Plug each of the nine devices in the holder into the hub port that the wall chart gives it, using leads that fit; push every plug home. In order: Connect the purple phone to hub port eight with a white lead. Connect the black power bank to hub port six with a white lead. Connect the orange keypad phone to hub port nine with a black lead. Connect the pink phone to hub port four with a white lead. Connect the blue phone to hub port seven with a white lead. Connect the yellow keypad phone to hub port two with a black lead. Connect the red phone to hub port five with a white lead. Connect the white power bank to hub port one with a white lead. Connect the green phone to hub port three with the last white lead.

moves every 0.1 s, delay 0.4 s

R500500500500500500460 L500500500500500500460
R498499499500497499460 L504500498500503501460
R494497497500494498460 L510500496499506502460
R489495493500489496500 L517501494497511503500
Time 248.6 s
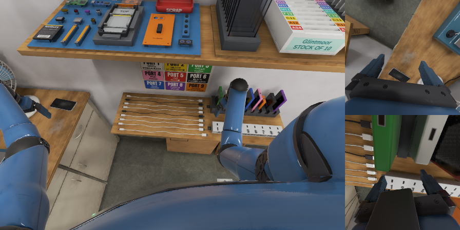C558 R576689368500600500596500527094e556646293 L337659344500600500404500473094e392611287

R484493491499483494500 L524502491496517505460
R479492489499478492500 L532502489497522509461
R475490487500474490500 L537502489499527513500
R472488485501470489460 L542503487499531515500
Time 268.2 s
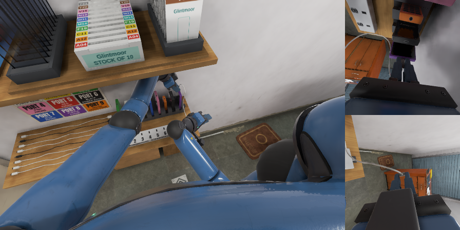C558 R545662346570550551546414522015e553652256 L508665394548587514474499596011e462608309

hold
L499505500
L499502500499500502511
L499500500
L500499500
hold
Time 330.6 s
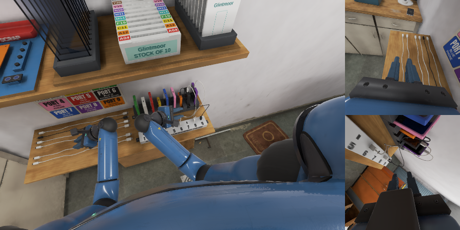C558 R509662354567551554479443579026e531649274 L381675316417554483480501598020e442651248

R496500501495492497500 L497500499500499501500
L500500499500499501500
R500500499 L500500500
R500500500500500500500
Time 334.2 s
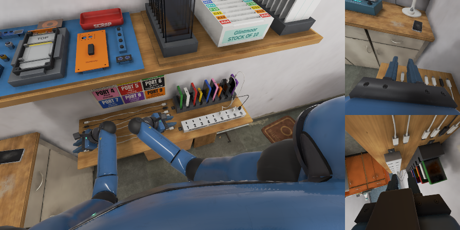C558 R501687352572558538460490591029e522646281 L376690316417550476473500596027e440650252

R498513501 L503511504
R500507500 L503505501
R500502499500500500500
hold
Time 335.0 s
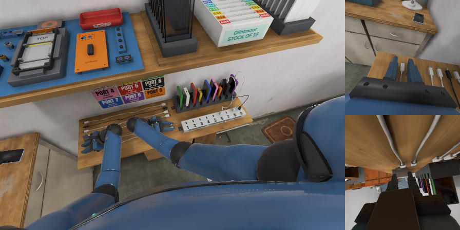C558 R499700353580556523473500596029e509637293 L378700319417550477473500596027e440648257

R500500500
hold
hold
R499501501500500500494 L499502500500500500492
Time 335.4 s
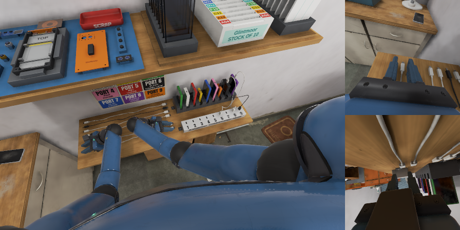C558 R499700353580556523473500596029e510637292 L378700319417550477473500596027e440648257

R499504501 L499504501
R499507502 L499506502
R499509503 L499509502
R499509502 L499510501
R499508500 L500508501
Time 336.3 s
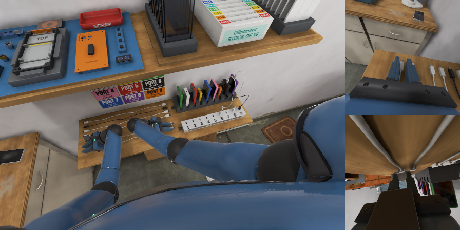C558 R499705354580556523473500596023e506634296 L378705320417550476473500596019e439647260

hold
R500501500500500500477 L500501499500500500481
hold
hold
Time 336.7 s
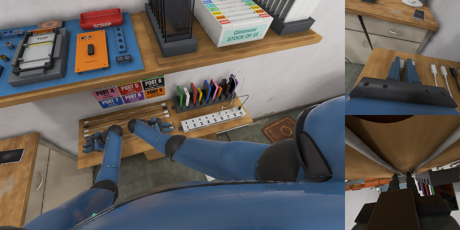C558 R498706354580556523473500596023e504633297 L377706320416550477473500596019e439647261

hold
hold
hold
hold
hold
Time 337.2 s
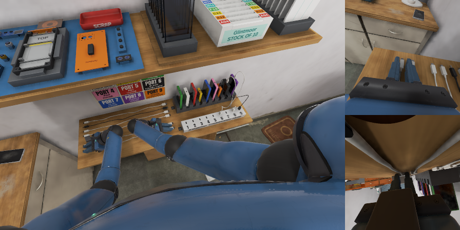C558 R498706354580556523473500596015e504632297 L378706320416550477473500596011e439647261

R500496500 L501496500
R501490498 L504490500500500499500
R504481495502501501500 L510481501501500497500
R508475492506502503500 L517473503502500494500
R511475491511501506500 L524472507503500490500
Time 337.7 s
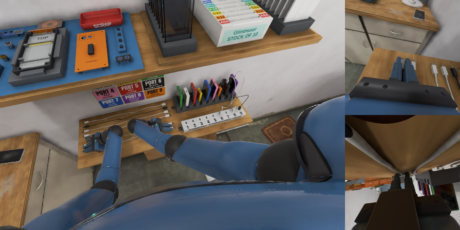C558 R499705354580556523473500596015e505633296 L378705320416550477473500596011e440648260

R513477491514500509500 L528474511504500487500
R515478492516500510500 L530475514504499485500
R518475491519502511500 L537471519505499481500
R521472489521505511500 L544468523508501477500
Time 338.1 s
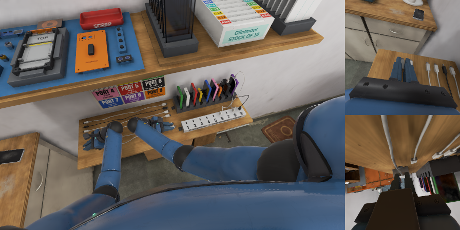C558 R501696351577558527474490596015e517643286 L385695322422559479473500596011e441649256

R523472488521508511500 L548468527513505477500
R525473488520509510500 L550469529518507479500
R527476490518510509500 L553472530520506480500
R527480492516511508500 L555476530518504480500
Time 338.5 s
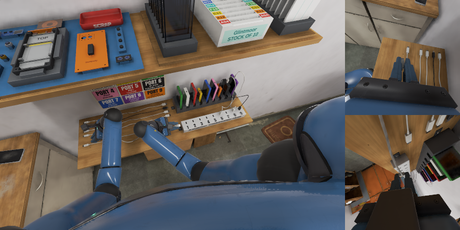C558 R509685347567561542482459590015e533650273 L402682329442580486474498596011e442648259

R527483494514511507500 L557480530514503479500
R528485495512511506500 L558484530510501478500
R528487496510512505500 L560487530506500478500
R528489497509512505500 L560489529501500479500
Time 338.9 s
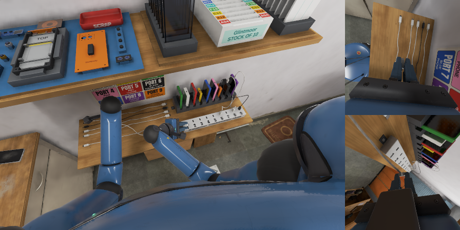C558 R520674342565559549502435576015e544652265 L425670343469594514479479595011e444647261

R528491498509511505500 L560490527497501481500
R528493499509510504500 L560492525494501483500
R528494501510508504500 L560494525490501486500
R528494501511506505500 L559495525489502488500
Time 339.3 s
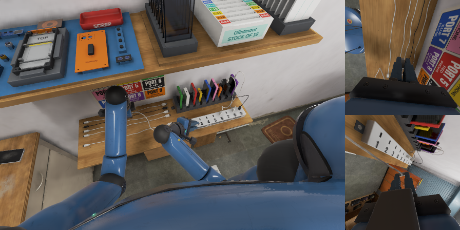C558 R533668340568557546521425562015e550652259 L452664355500597523473478594011e447643270

R528494501511505505500 L559495526494502488500
R527495501511504504500 L559495527500500488500
R526495501511504504500 L558495527503499487500
R525494500510505504500 L554494525504500487500
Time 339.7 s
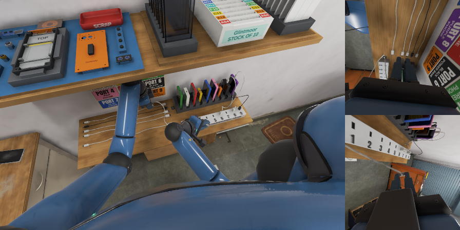C558 R546665340570555546534418547015e555651253 L478661366521597509473497596011e453633287

R521495500508504504500 L546495521504500489500
R516496501507503503500 L536497517503499492500
R511497501505502501500 L523498512502499494500
R506498500503501501500 L514498508
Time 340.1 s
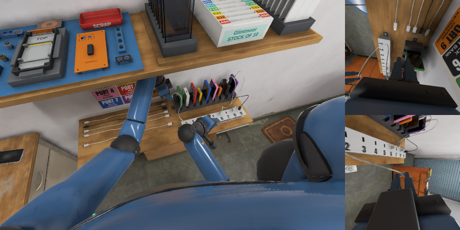C558 R558663341569552550543415530015e558650245 L503659377539592511474500596011e461624296

R502499500
L501500501500499499500
hold
hold
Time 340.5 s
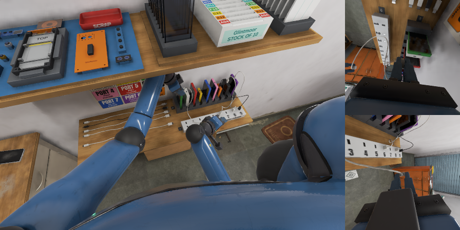C558 R563662341569551552546414522015e558649241 L515658382547587513473499596011e464619299

hold
hold
hold
B501495500
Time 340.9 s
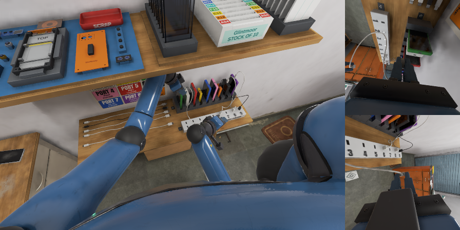C558 R563662341569551552546414522015e558649241 L515658383547587514473500596011e465619299

B504484500
B508470500
B511459500
B512451500
B513448500
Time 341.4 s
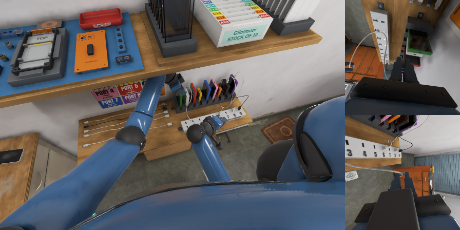C558 R564661342569550552546414522015e560649242 L516657383548587514472500596011e467619300

B513449500
B511456500
B508466500
B505479500
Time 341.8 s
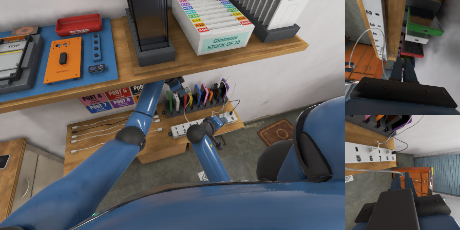C558 R563662341569551551547414522015e557649241 L515658383547587514472500596011e464619299

hold
hold
hold
hold
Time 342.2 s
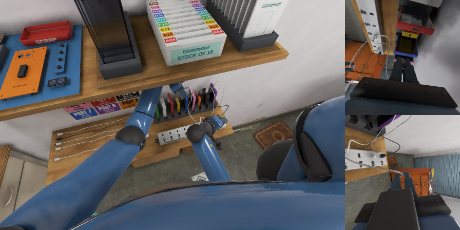C559 R563663341569551551547415522015e556649240 L515658382547587514472500596011e463619298

hold
hold
hold
hold
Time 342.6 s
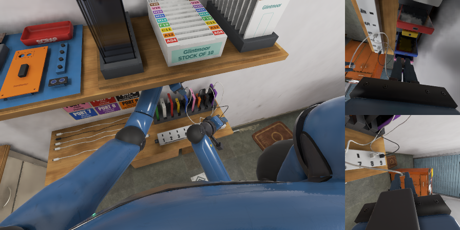C558 R564662341569550552546414522015e559649242 L516657383548587514472500596011e466619300

hold
hold
hold
L504499502
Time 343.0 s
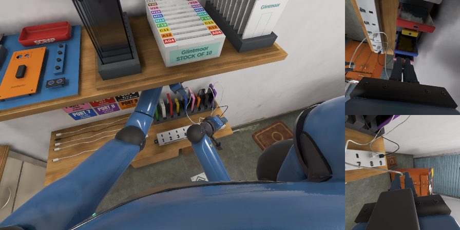C558 R563662341569551552547414522015e557649241 L515658383547587514472500596011e464619299

L509498505
L516497508
L521497511
L521501511
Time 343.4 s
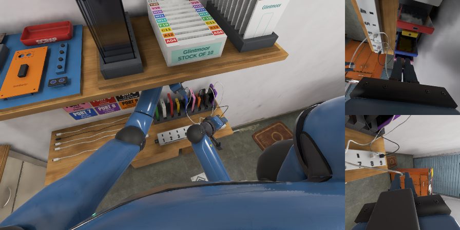C558 R563662341569551552546414522015e559649241 L516657383548587514472500596011e465619300

L518507509
L510509505
L503508501
L499505500
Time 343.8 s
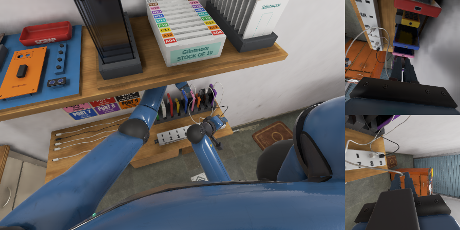C558 R563662341569551552546414522015e558649241 L524657387547587513473500596011e470610304

hold
hold
hold
hold
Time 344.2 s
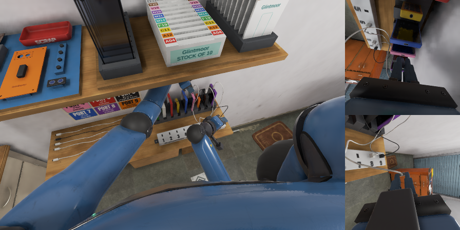C558 R563662341569551552546414522015e558649241 L527661389547587514472500596011e471607306

hold
L501499499
hold
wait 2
L500502500500500499500
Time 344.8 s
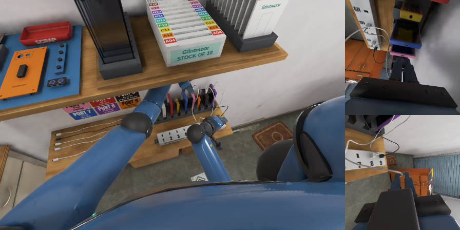C558 R563662341569551552546414522015e558649241 L527661389547587514472500596011e471607306

L500504499
L500505499500500499500
L500505500
L500506500
L500506500
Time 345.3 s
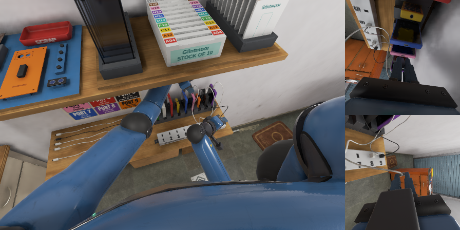C558 R563662341569551552546414522015e558649241 L527662389548587514472500596011e471608305

L500507499
L500509499
L500511499
L500512499
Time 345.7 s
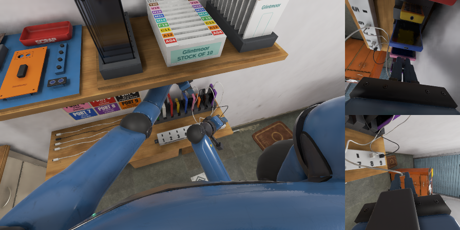C558 R563662341569551552546414522015e558649242 L527663389549586514472500596011e471608306

hold
L500508499
hold
hold
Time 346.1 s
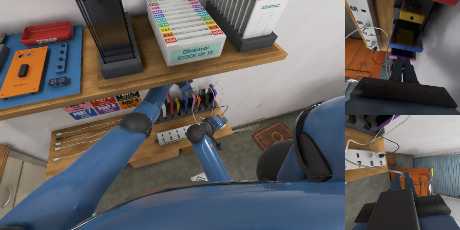C558 R563662341569551552546414522015e558649242 L527665390550586515472500596011e471607306

L499505499
L499502499499500502511
L500500499
L500499499
L500499499
hold
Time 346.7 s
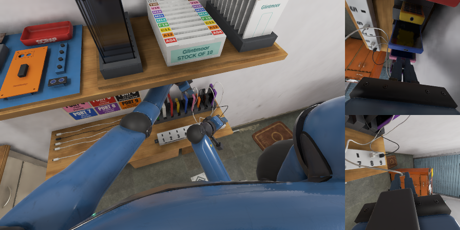C558 R563662341569551552546414522015e558649242 L527665389549586514472500596011e471608306

hold
L500498500
L498495500
L496491499
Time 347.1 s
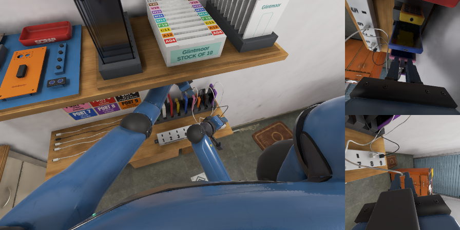C558 R563662341569551552546414522015e558649241 L527665389548586514472500596022e471608305

L491484497
L485479494
R499499500502503502500 L474482487500502504500
R498499502504507504500 L463487479500504508500
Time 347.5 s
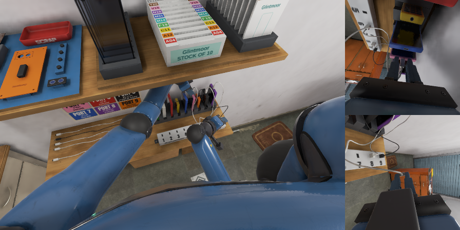C558 R563662341569551552546414522015e558649241 L526663388548586514472500596022e470609305

R496500504506511507500 L456494471500505514500
R495500505508514509500 L451500465500506519500
R495500506510516510500 L450502463502507520500
R495500506510516510500 L451503464505507520500
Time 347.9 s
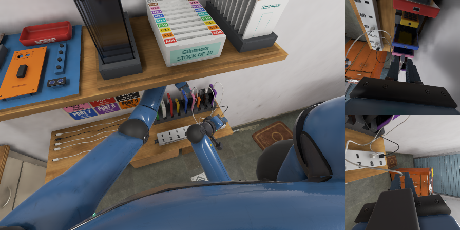C558 R563662341570551550549415519015e557650243 L517655384545588513474498597022e465617300

R495500505510516511500 L451504465511506520500
R494500506511517512500 L450504466515507520500
R493500506512517513500 L449505466512507521500
R493500507512517513500 L448506467508507523500
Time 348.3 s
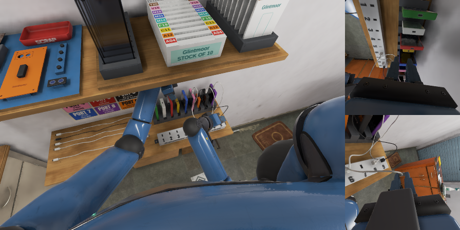C558 R561662344573555542562422495015e553651252 L496654369521597514485489598022e461630288

R493500508512517513500 L447508468504507524500
R493501509513517514500 L447510468500505524500
R492501509515518515500 L446511468496504523500
R492500509515518515500 L446511468493503522500
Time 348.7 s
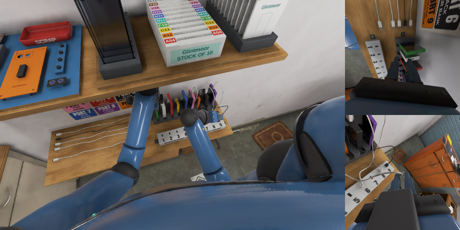C558 R558662347571562533570438465015e548652260 L473656355494595532501468595022e456644269

R492500510515517515500 L447513468490501520500
R491500510516517515500 L448513469489499518500
R491500510516517515500 L449513470489499516500
R492500510514516514500 L452512472490499514500
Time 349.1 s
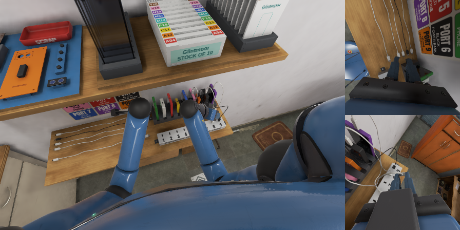C558 R555663351565570528567464435015e545652267 L449660340465588532519473594022e450649253

R494500508512513512500 L460510477494500512500
R495500506510510510500 L469507482498502510500
R497500504507507507500 L479505488499503508500
R498500502504505504500 L488503493
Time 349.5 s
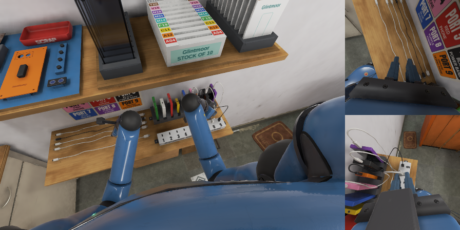C558 R551663355556577530551496414015e544651271 L427666327443580519523493597022e446651242

L494501497500501502500
hold
hold
hold
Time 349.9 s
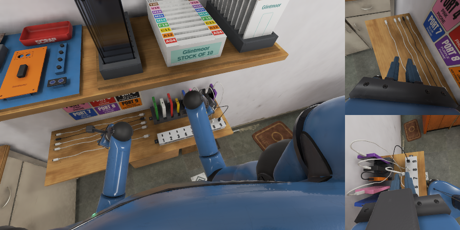C558 R549663358550580533537514408015e544651272 L415669320434573518526500597022e444652234

hold
hold
R500499499
R500499499
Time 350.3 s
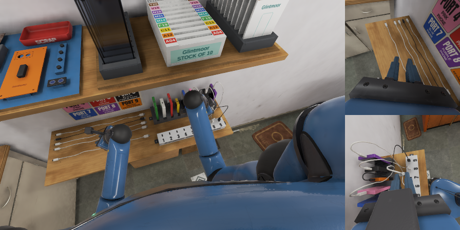C558 R549663358550580532536515408015e544651271 L413669319433572518527500596022e444652233

hold
hold
B500504500
B500513500
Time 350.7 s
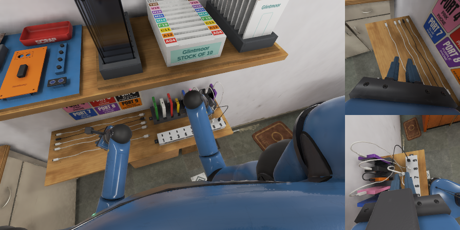C558 R549663358550580532536515408015e544651271 L413669319433572518526500596022e444652233

B500526500
B500537501
B500544501
B500547500
L498501499 B500546500
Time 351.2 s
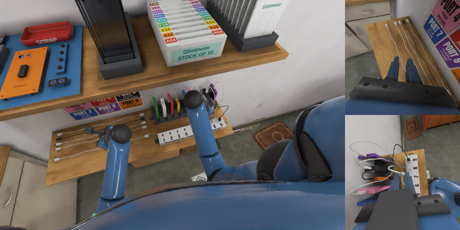C558 R548663357549581532536515408015e540651270 L413669319433572518526500596022e440652232

B500540501
B500531500
B500518500
hold
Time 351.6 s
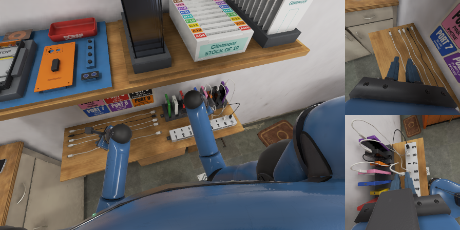C558 R550663358550580533536515408015e543651271 L414669320433572518526500596022e443652233

hold
hold
hold
hold
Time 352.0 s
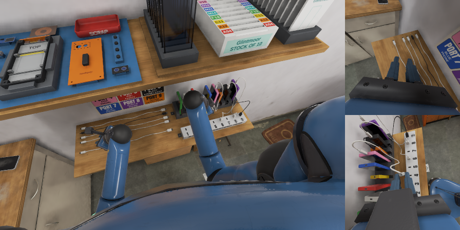C558 R550663358550580533536515408015e546651272 L414669320433572518527500596022e446652234

hold
hold
hold
hold
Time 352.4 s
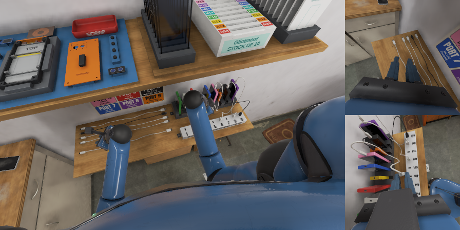C558 R549663358549581532536515408015e543651271 L413669319433572518526500596022e443652233

hold
hold
hold
hold
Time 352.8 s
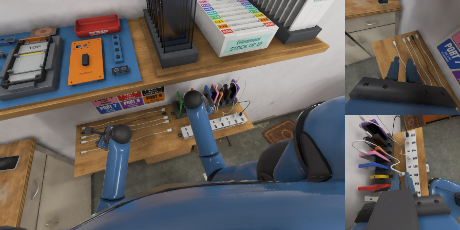C558 R549663358550580532536515408015e545651272 L414669319433572518526500596022e445652233

R500503499498501500500
R501509498496503500500
R501517498494504501500
R501524498493504501500
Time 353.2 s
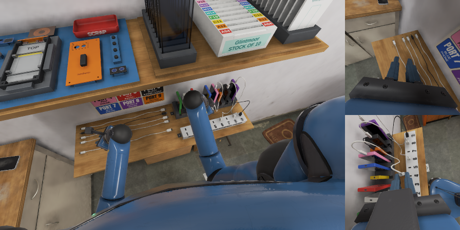C558 R549663358550580532536515408015e544651271 L414669319433572518526500596022e444652233

R501528498493504500500
R500529498493504500500
R500528499496503501500
R500527499499501501500
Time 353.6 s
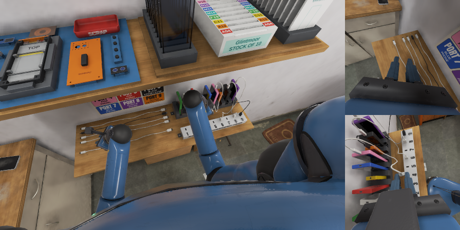C558 R549669357550583524532508406015e544651273 L414669319433572518526500596022e444652233

R500526499
R500524499
R500518499
R500511500
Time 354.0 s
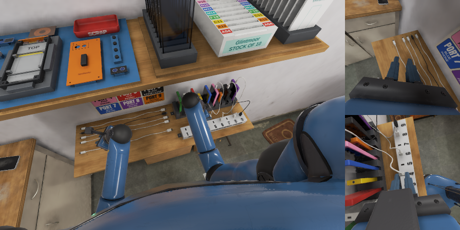C558 R550682356551585515527501404015e544651273 L414669319433572518526500596022e444652233

hold
R500501500
hold
hold
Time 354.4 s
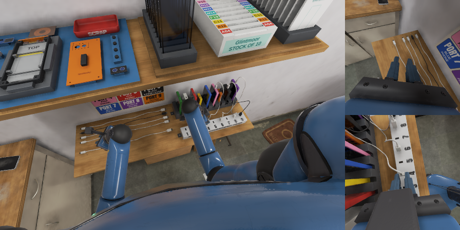C558 R549691356551585515527501404015e544651272 L413669319433572518526500596022e444652233

hold
hold
hold
R500499501
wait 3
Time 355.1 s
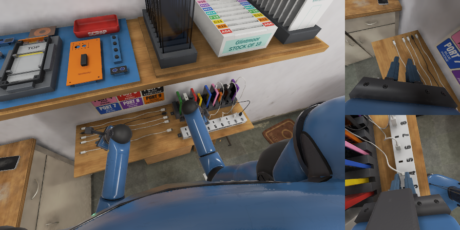C558 R550692356551585515527501404015e544651272 L414669319433572518526500596022e444652233

R500503500500500499500
R500506500500500498500
R500506500501500498500
R500506500
R500507500
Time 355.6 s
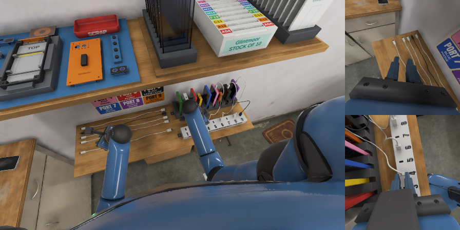C558 R550692357551585515527501404015e544651272 L414669319433572518526500596022e444652233

R500507500
R501508500
R501510500
R501511500
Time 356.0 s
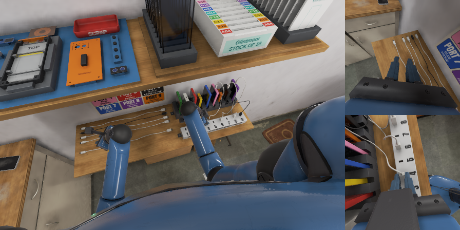C558 R550695357553583516527501404015e544651272 L414669319433572518526500596022e444652233

R502512500
R502509500
hold
hold
